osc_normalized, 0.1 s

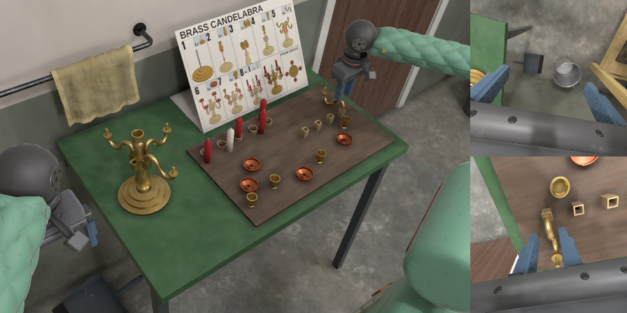R 670 -481 90, 0 -1 -100, 1 100 -1, 29. L 499 469 301, 0 0 -100, 0 100 0, 110. Base. Camera 21 532 1019, 50 -46 -74, -62 -79 7

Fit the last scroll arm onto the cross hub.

[0.001, 0.002, -0.036, 0.006, 0.004, 0.001, 0.47, 0.000, 0.000, 0.000, 0.000, 0.000, 0.000, -1.00, 0.000, 0.000, 0.000]
